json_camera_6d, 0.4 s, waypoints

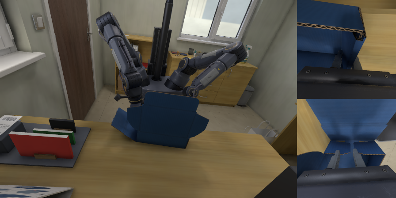R -47 117 719, 10 89 44, 1 -45 89, 35. L 185 186 737, -15 99 3, 99 15 3, 22. Base. Camera 560, 12 -84 -53
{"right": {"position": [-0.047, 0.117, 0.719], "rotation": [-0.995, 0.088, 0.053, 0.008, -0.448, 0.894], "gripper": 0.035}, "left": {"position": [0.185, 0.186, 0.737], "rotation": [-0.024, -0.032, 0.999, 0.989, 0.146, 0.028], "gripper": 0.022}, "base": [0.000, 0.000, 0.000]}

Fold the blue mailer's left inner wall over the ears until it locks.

{"right": {"position": [-0.048, 0.120, 0.723], "rotation": [-0.995, 0.082, 0.053, 0.010, -0.458, 0.889], "gripper": 0.036}, "left": {"position": [0.191, 0.189, 0.739], "rotation": [-0.026, -0.041, 0.999, 0.992, 0.125, 0.031], "gripper": 0.009}, "base": [0.000, 0.000, 0.000]}
